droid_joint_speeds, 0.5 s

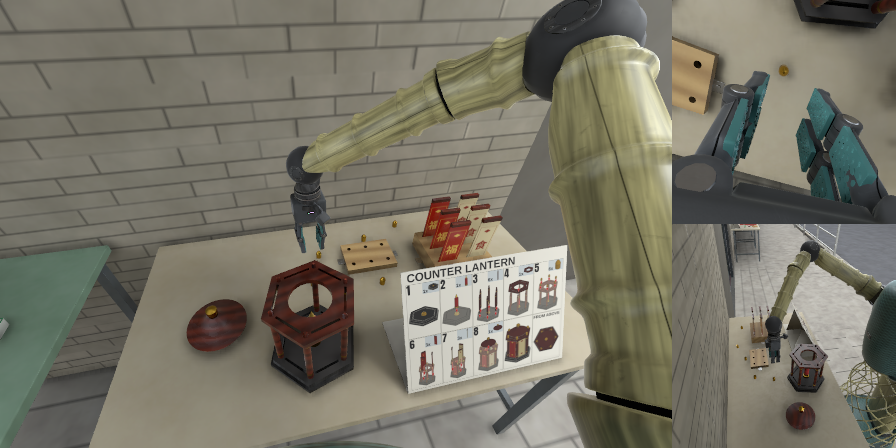R joints 121 13 47 99 -58 -55 50, 729 33 198, -1 0 -100, -23 97 0, 38. Torso joints 681. Base. Head -3 40. Camera 136 -5 759, 76 -4 -65, -5 -100 0

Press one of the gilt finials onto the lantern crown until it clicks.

[-0.28, -0.09, -0.11, -0.09, -0.21, 0.22, -0.14, 0.66, -0.001, 0.000, 0.000, 0.000, 0.00, 0.00]
